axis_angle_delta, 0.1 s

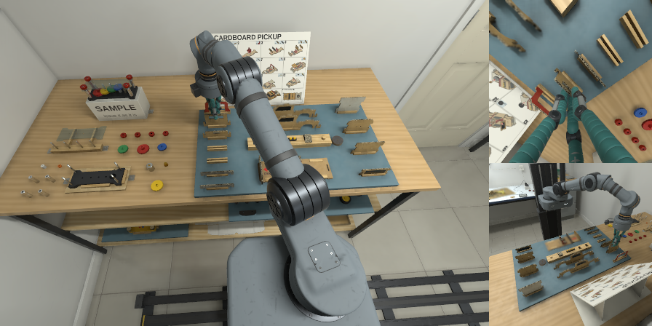R 697 242 92, 8 0 -100, -100 0 -8, 9. Base. Camera 10 164 775, 54 -3 -84, -6 -100 0

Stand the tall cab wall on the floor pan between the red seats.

position: 0.0 0.0 0.4; gripper: 0.7
